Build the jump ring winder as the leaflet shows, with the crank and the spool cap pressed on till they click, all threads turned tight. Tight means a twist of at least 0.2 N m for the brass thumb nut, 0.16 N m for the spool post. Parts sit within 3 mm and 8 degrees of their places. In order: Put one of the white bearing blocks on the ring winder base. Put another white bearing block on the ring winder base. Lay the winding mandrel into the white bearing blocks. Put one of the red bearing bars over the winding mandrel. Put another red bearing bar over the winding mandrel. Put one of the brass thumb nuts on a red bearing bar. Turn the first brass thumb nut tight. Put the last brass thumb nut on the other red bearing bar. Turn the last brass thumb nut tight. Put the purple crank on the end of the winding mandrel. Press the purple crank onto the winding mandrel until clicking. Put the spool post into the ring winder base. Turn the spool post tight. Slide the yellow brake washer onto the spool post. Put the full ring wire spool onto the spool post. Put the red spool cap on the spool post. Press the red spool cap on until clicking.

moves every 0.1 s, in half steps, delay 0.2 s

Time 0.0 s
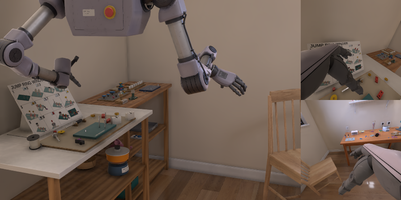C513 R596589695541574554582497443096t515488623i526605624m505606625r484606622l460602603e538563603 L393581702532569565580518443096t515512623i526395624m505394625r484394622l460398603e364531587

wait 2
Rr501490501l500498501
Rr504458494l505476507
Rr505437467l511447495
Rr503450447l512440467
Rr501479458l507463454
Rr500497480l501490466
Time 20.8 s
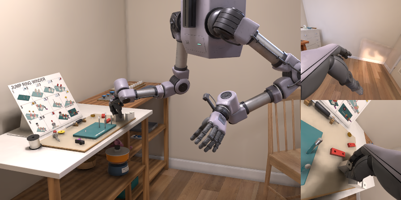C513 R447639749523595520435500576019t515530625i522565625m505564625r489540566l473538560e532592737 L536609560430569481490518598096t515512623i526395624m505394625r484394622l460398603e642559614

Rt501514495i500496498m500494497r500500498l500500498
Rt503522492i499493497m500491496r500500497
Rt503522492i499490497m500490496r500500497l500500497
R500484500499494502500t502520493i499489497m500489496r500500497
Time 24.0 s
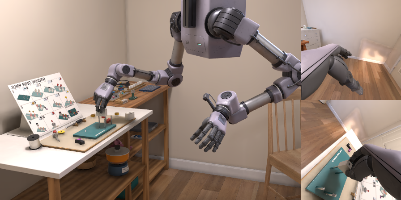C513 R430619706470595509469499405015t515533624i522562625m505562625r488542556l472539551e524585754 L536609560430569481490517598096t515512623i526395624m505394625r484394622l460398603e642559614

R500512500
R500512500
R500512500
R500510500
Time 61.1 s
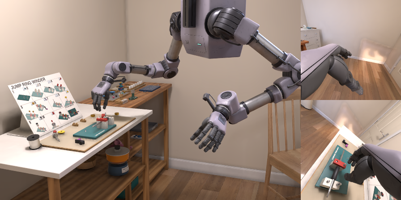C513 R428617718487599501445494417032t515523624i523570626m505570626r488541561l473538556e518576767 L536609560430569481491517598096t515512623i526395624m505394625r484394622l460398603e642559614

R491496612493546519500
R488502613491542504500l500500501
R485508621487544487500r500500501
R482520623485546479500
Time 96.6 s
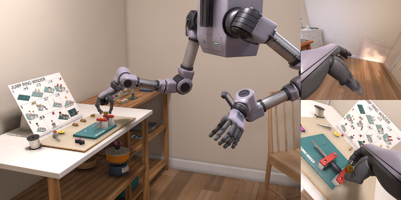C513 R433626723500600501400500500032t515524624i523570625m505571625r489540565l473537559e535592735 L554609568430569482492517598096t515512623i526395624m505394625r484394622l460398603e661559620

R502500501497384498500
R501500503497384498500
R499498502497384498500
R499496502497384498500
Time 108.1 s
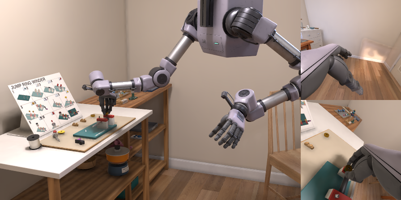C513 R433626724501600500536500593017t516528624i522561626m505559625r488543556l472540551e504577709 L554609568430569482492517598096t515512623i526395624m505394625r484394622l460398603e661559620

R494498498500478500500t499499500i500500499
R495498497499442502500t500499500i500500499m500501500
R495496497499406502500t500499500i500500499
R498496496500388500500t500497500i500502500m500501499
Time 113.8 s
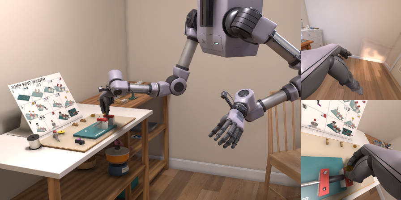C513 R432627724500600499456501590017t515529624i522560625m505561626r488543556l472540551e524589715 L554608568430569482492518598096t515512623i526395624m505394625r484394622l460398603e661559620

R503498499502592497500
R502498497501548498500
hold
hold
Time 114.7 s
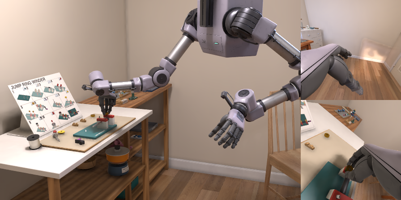C513 R433627724500600500536500593018t515529624i522560626m505562626r488543556l472540551e504577709 L554609568430569482492517598096t515512623i526395624m505394625r484394622l460398603e661559620

R500498496500442500500t500500499i500501499m500501499
R499498497498404499500t500499500
R501498498500386500500t500495500i500504499m500505499
R501498498499380502500t500494500i501508499m500508499r500498504l500499504
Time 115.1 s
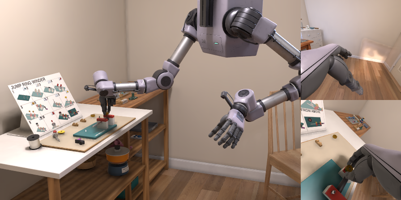C513 R433626724500600500508500600022t515527624i522563626m505564626r488543556l472540551e509581710 L554609568430569482492518598096t515512623i526395624m505394625r484394622l460398603e661559620

R499498497499380502500t500497500i501508499r500499505l501497505
R500500500499378502500i500504500m500502500r500499505l501498506
R502500501499378502500t500502501i500500501r500499505l500499504
R502500501499380502500r500499505l500500503
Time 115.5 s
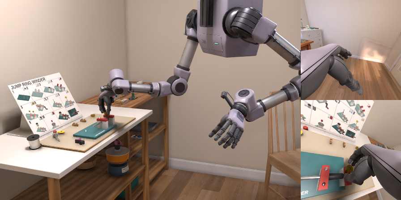C513 R433626723501600500430501571034t515522624i523571625m505571625r488542560l473538555e527590717 L554608568430569482492517598096t515512623i526395624m505394625r484394622l460398603e661559620

R500498500499380502500t500501500r500499504l500500502
R500500500497380501500i500499500
R499500502497380501500r500499501
R501500503498378499500
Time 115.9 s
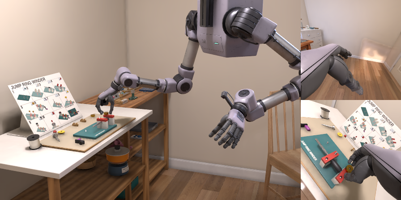C513 R433626723501600501400501494032t515524625i523570626m505570625r489541565l473538559e536592737 L554609568430569482492517598096t515512623i526395624m505394625r484394622l460398603e661559620

R501498503497380498500
R500498500497380498500
R499496502497380498500
R499498502497380498500
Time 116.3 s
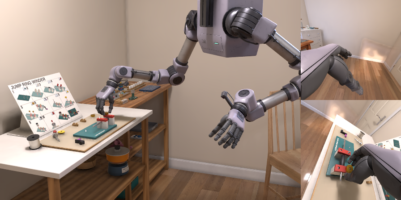C513 R433626724500600502439501421031t515524624i523570626m505570625r489540566l473538559e527584756 L554609568430569482492517598096t515512623i526395624m505394625r484394622l460398603e661559620

R499500502497378498500
R500502500497384498500
R501498498498424496500
R503498499499470497500
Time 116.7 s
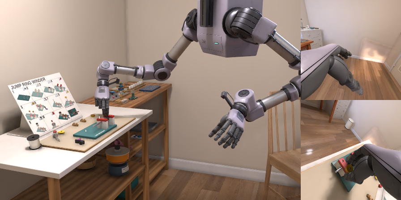C513 R433627724499600500519500402031t515524624i523570626m505570625r489540566l473538559e508576751 L554609568430569482492518598096t515512623i526395624m505394625r484394622l460398603e661559620

hold
R503500499501500498500
Rt500501500i500497500m500499500
R500500500501502498500t500505500i499494499m500496500
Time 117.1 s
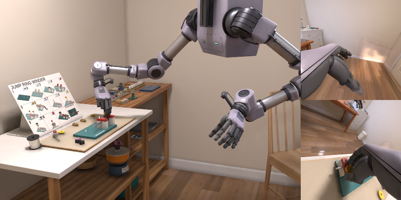C513 R434627724500600499541500409031t515524624i523570626m505570625r489540566l473538559e500572743 L554609568430569482492517598096t515512623i526395624m505394625r484394622l460398603e661559620

R502500504501504498500
R502500504500504500500t500504500i500495500m500496500
R500500500500504500500t500504500i500497500m500496500
R501500498500506500500t500504500i500496500m500496500
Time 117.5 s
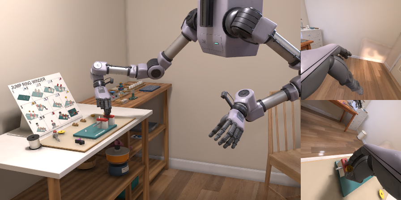C513 R434626724501600500539500408023t515527624i522564625m505566625r489540566l473538559e500572743 L554609568430569482492518598096t515512623i526395624m505394625r484394622l460398603e661559620

R501500498500508500500t500499500i500495500m500501500
R500500500500512500500t500502499i500501500m500499500
R500500500500524500500t501512497i500497499m500495498r500500499l500500499
R499502502500558500500t502520494i500494497m500491497r500500497l500500497
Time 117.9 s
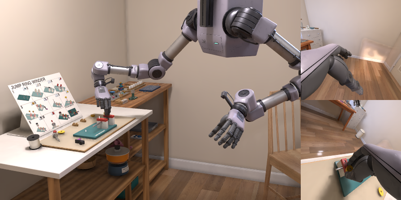C513 R434626724500600500535500406020t515527625i522561626m505565625r489540566l473538559e501573745 L554609568430569482492517598096t515512623i526395624m505394625r484394622l460398603e661559620

R500502500500590500500t502517495m500493497
R501500498500606500500t502517495i499492498m500492497r500500497l500500498
R499500497499612502500t502519494i499490497m500490496r500500497l500500498
R498502499499612502500t502521493i499489497m500489496l500500498
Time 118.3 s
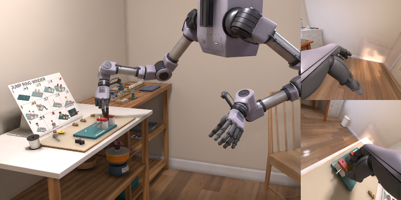C513 R434627724501600501490501401017t515531624i522562625m505564625r489540563l473538556e510577753 L554609568430569482492517598096t515512623i526395624m505394625r484394622l460398603e661559620

R498502499499612502500t502524492i499488496m500488495r500500497l500500498
R498500499502610501500l500501498
R499500502502612501500t503524491r500501497l500501498
R499500502502612501500l500501498
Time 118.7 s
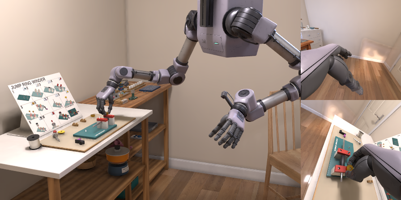C513 R434627723501600499422500437017t515531624i522561625m505564625r489540560l473538554e528584757 L554609568430569482492518598096t515512623i526395624m505394625r484394622l460398603e661559620

R499500502502604501500
R499500502503568499500t502523491r500501499l500501499
R501500503503528499500
hold
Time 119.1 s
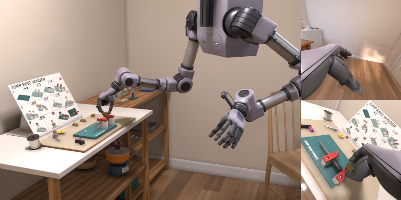C513 R433627723500600498400500506016t515532624i522562625m505564625r488541557l473539552e536591740 L554608568430569482492518598096t515512623i526395624m505394625r484394622l460398603e661559620

R501500503r500501499l500501499
Rt502517494i499491497m500490496
R501500503501498498500t500506499i500497499m500497499
R501500503501494498500t500499500i500501500m500501500r500499501l500499501
R501500503501488498500
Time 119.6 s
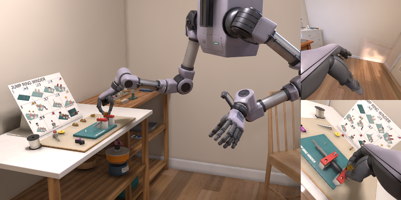C513 R433627723500600499401500512017t515531624i522562625m505564625r488543556l472540551e536592736 L554608568430569482492518598096t515512623i526395624m505394625r484394622l460398603e661559620

R501500503500480500500i500501500m500501500
R501498503500456500500t500500499m500501500
R502496501500438500500t500498500i500503500m500503500
R502498501500452500500t500494500i501507500m500505500r500499502l500499502
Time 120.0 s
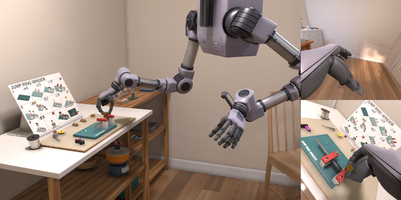C513 R433627723500600499400500500021t516529624i522564626m505566625r488542557l472539552e536592738 L554608568430569482492518598096t515512623i526395624m505394625r484394622l460398603e661559620

R500502500500478500500t499493500i501507499m500503500r500499505l500499504
Rt499496500i500503500r500499506l500498505
Rt500499500r500499506l500499505
Rr500500504
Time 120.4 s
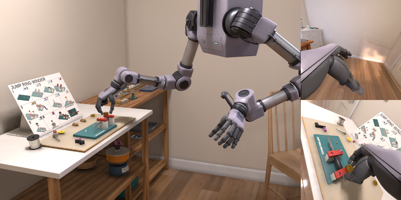C513 R433627724501600500404501473032t515523624i523571625m505570625r489540560l473538555e535589747 L554609568430569482492517598096t515512623i526395624m505394625r484394622l460398603e661559620

Rt500501500l500500502
R500500500500494500500r500500501
R500500500500456500500l500500501
R500500500500416500500
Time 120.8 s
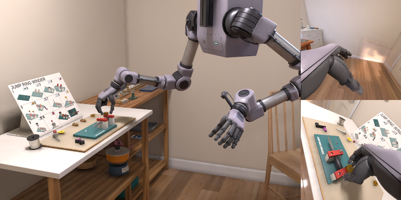C513 R433627724501600500404500473032t515523624i523570626m505570625r489540565l473538559e535589747 L554609568430569482492518598096t515512623i526395624m505394625r484394622l460398603e661559620

R501498503500394500500
R499498502498388499500
R500496500497388498500
R500494500496388500500
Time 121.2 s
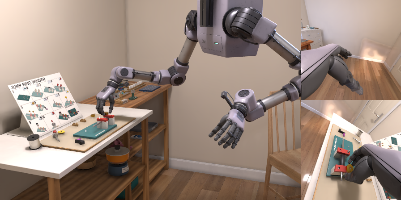C513 R434627724500600501434501425031t515524624i523570626m505570625r489540566l473538560e529584756 L554609568430569482492517598096t515512623i526395624m505394625r484394622l460398603e661559620

R500494500497386501500
R500498500498388499500
R500500500499386497500
R501502498499394497500
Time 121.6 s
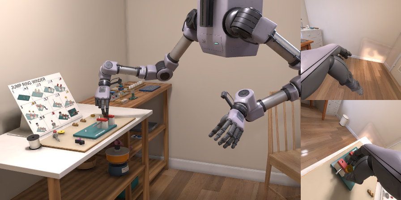C513 R434626724499600500506500400031t515524624i523570626m505570625r489540566l473538560e511577754 L554609568430569482492517598096t515512623i526395624m505394625r484394622l460398603e661559620

R502500497499430497500
R502500497501470498500
hold
hold
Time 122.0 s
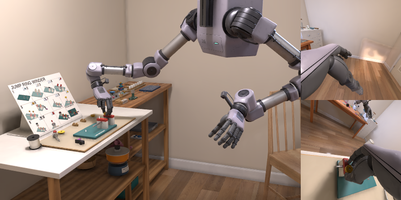C513 R434627724500600499561499421031t515524624i523570626m505570625r489540566l473538560e494569738 L554608568430569482492518598096t515512623i526395624m505394625r484394622l460398603e661559620

R498500499500502500500t500501500i500497500m500498500
R498498499t500504500i499494500m500495500
R498498499500502500500m500495500
Rt500504501i499494500m500495500
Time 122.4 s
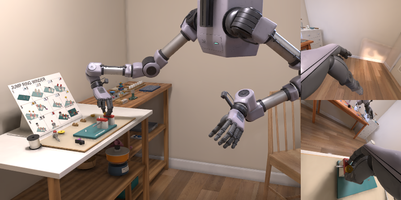C513 R433627724500600499562499421029t515524624i522569626m505569625r489540566l473538560e494568737 L554609568430569482492518598096t515512623i526395624m505394625r484394622l460398603e661559620

R500500500500502500500t500503501i499494500m500495500
Rt500499500i499494500m500495500
R500502500500502500500i500499499
Rt502520494i499490496m500492496r500500499l500500499
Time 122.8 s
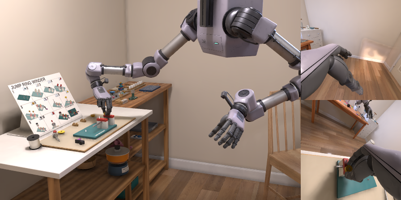C513 R433626724500600499561499421021t515527625i522563626m505563626r489540566l473538560e494568737 L554609568430569482492518598096t515512623i526395624m505394625r484394622l460398603e661559620

R499500502500502500500t504537485i499482493m500486492r500500497l500500497
R499500502500504500500t505542480i498479491m500483490
Rt504534486i499482493m500486493r500500497l500500497
R501500498500506500500t504533486r500500497l500500498
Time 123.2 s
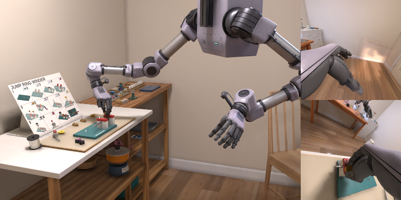C513 R433626724500600500560499420016t515530624i522561625m505561625r489540564l473538558e494569737 L554609568430569482492517598096t515512623i526395624m505394625r484394622l460398603e661559620

R501500498500532500500l500500498
R500500500500560500500r500500497l500500498
R500500500500574500500l500501498
R498502499500578500500t506537483i498480492m500483492r500501497l500501498
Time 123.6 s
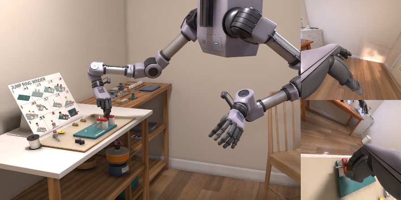C513 R433626724500600500546500411016t514530624i522561625m505561625r489540560l473538555e496570740 L554609568430569482492517598096t515512623i526395624m505394625r484394622l460398603e661559620

R498502499500578500500t507541480i498477490m500481490l500501498
R500504500499580502500t508544476i498475489m500479489l500501498
R500504500499578502500r500501499
R500504500500578500500l500501499
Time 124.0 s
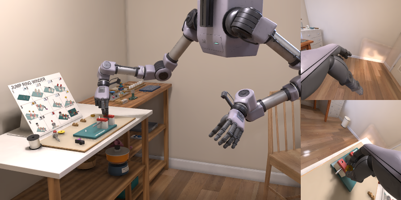C513 R433627724501600500493500400016t513530624i522561625m505561625r488541557l473539552e509576752 L554609568430569482492517598096t515512623i526395624m505394625r484394622l460398603e661559620

R500506500500578500500r500501499
R500506500502574501500
R500506500502548501500
R499506502502518501500
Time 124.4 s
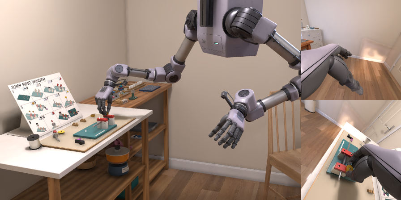C513 R433627724501600499442500419015t513530624i522561625m505561625r488542556l472540551e523581758 L554609568430569482492517598096t515512623i526395624m505394625r484394622l460398603e661559620

Rt511544476r500501500
hold
R501506503500504500500
R501506503501526498500
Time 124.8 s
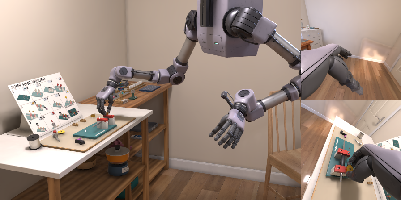C513 R433627723500600499431500428015t512530624i522560625m505561625r488543556l472540551e528583757 L554609568430569482492518598096t515512623i526395624m505394625r484394622l460398603e661559620

R501506503503548499500
R499506502503560499500
R501506503503564499500t511544476
R501506503503562499500
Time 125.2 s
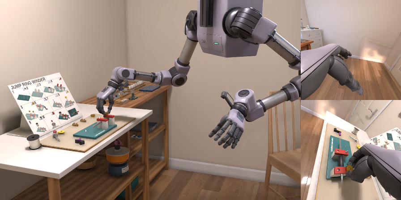C513 R433627723500600499417500445015t512530624i522561625m505561625r488543556l472540551e530585755 L554609568430569482492518598096t515512623i526395624m505394625r484394622l460398603e661559620

R501506503503560499500
R501506503501540498500
hold
R502506504503504499500t514544476m500479488
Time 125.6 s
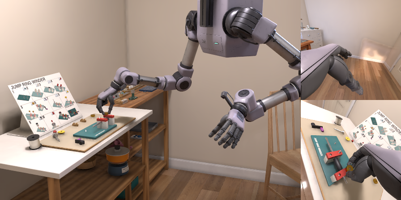C513 R433627723500600499401500483016t511530624i522561625m505561625r488543556l472540551e535590745 L554608568430569482492518598096t515512623i526395624m505394625r484394622l460398603e661559620

hold
hold
R502506501501520498500
R503506499501540498500
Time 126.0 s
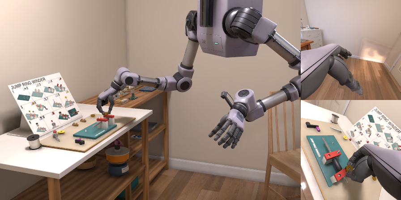C513 R433627724500600499401499486015t513530624i522561626m505560624r488543556l472540551e536591744 L554609568430569482492517598096t515512623i526395624m505394625r484394622l460398603e661559620

R501506498501550498500t512544476i498474488m500482490
R503506499501548498500
R503506499503532499500
hold
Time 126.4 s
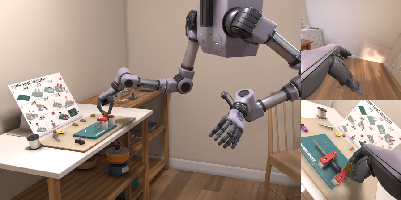C513 R433627724500600499401500512015t512531624i522561626m505559624r488543556l472540551e536592738 L554609568430569482492518598096t515512623i526395624m505394625r484394622l460398603e661559620

Rt515544475m500481490
hold
Rt512535484i498480491m500486493
R501502498t504513497i499493498m500495498
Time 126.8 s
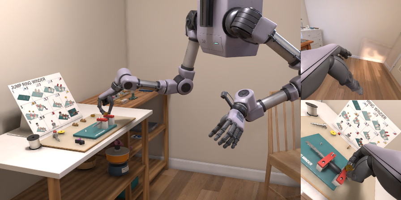C513 R433627724499600500402499521015t512531624i522561626m505560624r488543556l472540551e537592734 L554609568430569482492517598096t515512623i526395624m505394625r484394622l460398603e661559620

R501500498t499500500i500501500m500501500
R501498498t500499500
R501496498
R501494498t501499500i500500499m500500499
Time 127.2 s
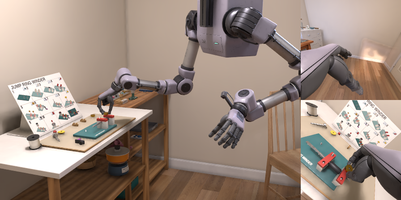C513 R433627724500600500402500521018t511529624i522563626m505562625r488543556l472540551e536592733 L554609568430569482492517598096t515512623i526395624m505394625r484394622l460398603e661559620

R500490500t501498499i500502499m500501499
R500468500t501494500i501506500m500506500r500499503l500499502
R500450500t502492500i501509500m500511500r500499505l500499504
R500460500t502494501i501507500m500508501r500499505l500499504
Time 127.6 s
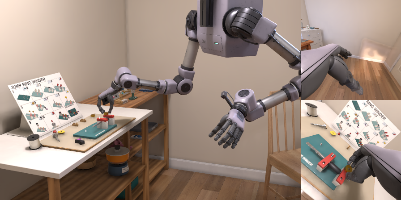C513 R433625724500600500402500521022t512527624i522565625m505563624r488543556l472540551e536592733 L554608568430569482492518598096t515512623i526395624m505394625r484394622l460398603e661559620

Ri500503500r500499505l500499505
R502500501t501500501r500499504l500499504
Rt501501500r500499504l500499504
B501499500
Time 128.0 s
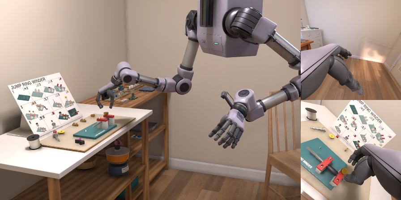C513 R433619724500600500402500522038t514520624i523573626m505573625r489541563l473538557e534592733 L554609568430569482492518598096t515512623i526395624m505394625r484394622l460398603e661559620

B507494500
B519484500
B532474500
B539468500
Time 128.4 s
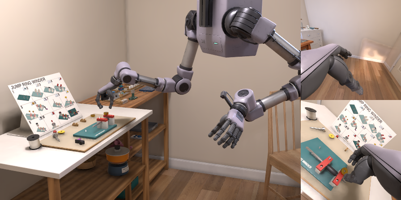C513 R432619724500600500402500521036t515521624i523573626m505573625r489541566l473537560e533592734 L553608569430569482492518598096t515512623i526395624m505394625r484394622l460398603e660559621

B538469500
B530475500
B518485500
R504502498
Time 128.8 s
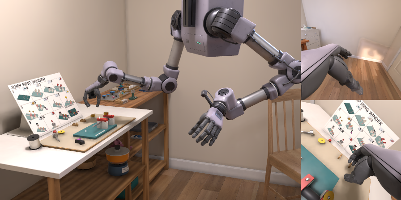C513 R413618732500600500402500521036t515521624i523573626m505572625r489541566l473537560e516592740 L533609576430569482492517598096t515512623i526395624m505394625r484394622l460398603e643559627

hold
hold
hold
hold
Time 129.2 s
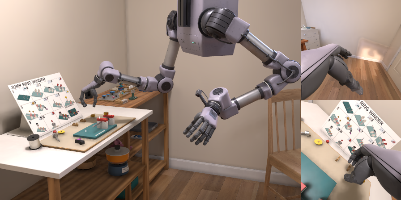C513 R410619733500600500402500521036t515521624i523573626m505572625r489541566l473537560e510592743 L531609577430569482492518598096t515512623i526395624m505394625r484394622l460398603e637559629

hold
R501504522504470512500
R501508543507440523500
R503512559512426529500
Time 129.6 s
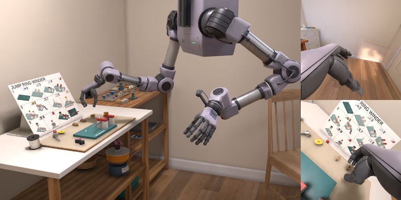C513 R410619733499600500402499520036t515521624i523573626m505572625r489541566l473537560e511592742 L530608577430569482492518598096t515512623i526395624m505394625r484394622l460398603e637559629

R503512556515424528500
R500514552520424529500
R499516554520426524500
R497520557517428506500
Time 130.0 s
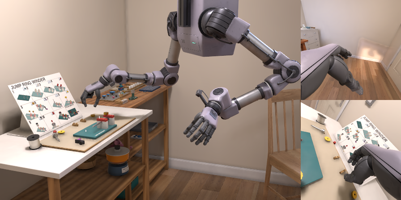C513 R409621744479598504407481468036t515521624i523573626m505572625r489541566l473537560e519587768 L530608577430569482492517598096t515512623i526395624m505394625r484394622l460398603e637559629

R492522561517430487500
R488522564514428474500
R489526562510428469500
R491526556505430470500
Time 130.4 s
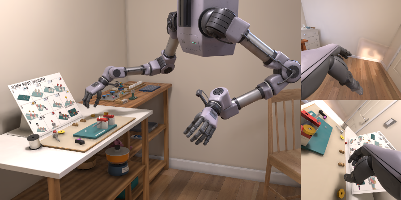C513 R408626756475597505435487425036t515521624i523573626m505572625r489541566l473537560e515573788 L530609577430569482492517598096t515512623i526395624m505394625r484394622l460398603e637559629

R492526547501436472500
R493530541499444476500
R496536533499462483500
R500538526499480490500
